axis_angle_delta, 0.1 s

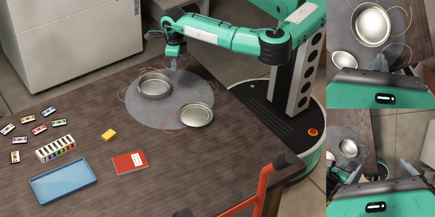R 639 -227 257, 0 0 -100, 0 -100 0, 110. L 594 2 82, 1 3 -100, -73 -68 -3, 0. Camera 1527 1211 1393, -42 -57 -71, -80 60 -2

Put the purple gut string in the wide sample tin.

right position: 0.0 0.0 0.0
left position: 5.0 0.9 0.0; rotation: 0.42 -0.37 0.83 9.0
